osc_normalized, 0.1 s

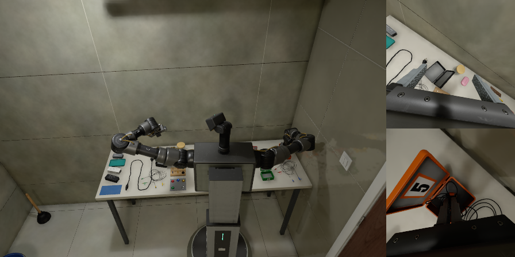R 532 -571 829, 18 -9 -98, -54 -84 -2, 5. L 410 462 1180, 68 5 -73, 34 -90 26, 110. Base. Camera -1006 103 2318, 79 5 -61, 4 -100 -4

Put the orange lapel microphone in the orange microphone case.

[0.000, 0.005, -0.001, 0.028, -0.020, -0.190, 0.90, 0.000, 0.000, 0.000, 0.000, 0.000, 0.000, -1.00, 0.000, 0.000, 0.000]
